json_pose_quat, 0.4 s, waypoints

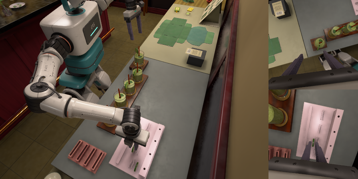R 487 -497 58, 0 0 -100, 98 -17 0, 18. L 354 186 223, 16 -6 -98, -35 -94 0, 92. Camera 563 -727 760, -16 62 -77, 97 22 -3
{"right": {"position": [0.487, -0.497, 0.058], "rotation": [0.001, -0.766, -0.643, -0.001], "gripper": 0.018}, "left": {"position": [0.354, 0.186, 0.223], "rotation": [0.017, 0.981, -0.176, 0.086], "gripper": 0.092}}

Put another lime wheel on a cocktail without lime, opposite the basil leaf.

{"right": {"position": [0.488, -0.496, 0.046], "rotation": [0.001, -0.762, -0.648, -0.001]}}
